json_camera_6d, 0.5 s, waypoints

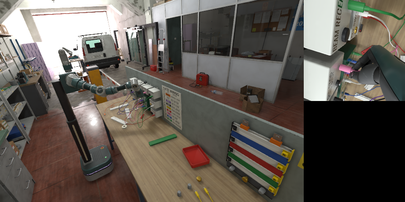R -97 -80 1577, 10 -6 99, 32 95 2, 0, tips 13 43 125, 17 51 126, 6 44 69, -10 40 61, -21 40 55. Base. Camera 1763, -11 -89 -44
{"arm": {"position": [-0.097, -0.080, 1.577], "rotation": [0.943, -0.313, -0.113, 0.318, 0.948, 0.023], "gripper": 0.000, "thumb": [0.013, 0.043, 0.125], "index": [0.017, 0.051, 0.126], "middle": [0.006, 0.044, 0.069], "ring": [-0.010, 0.040, 0.061], "little": [-0.021, 0.040, 0.055]}, "base": [0.000, 0.000, 0.000]}

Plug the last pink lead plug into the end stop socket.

{"arm": {"position": [-0.092, -0.082, 1.582], "rotation": [0.942, -0.315, -0.113, 0.320, 0.947, 0.024], "gripper": 0.000, "thumb": [0.017, 0.063, 0.117], "index": [0.021, 0.031, 0.117], "middle": [0.006, 0.044, 0.063], "ring": [-0.010, 0.041, 0.057], "little": [-0.021, 0.041, 0.052]}, "base": [0.000, 0.000, 0.000]}
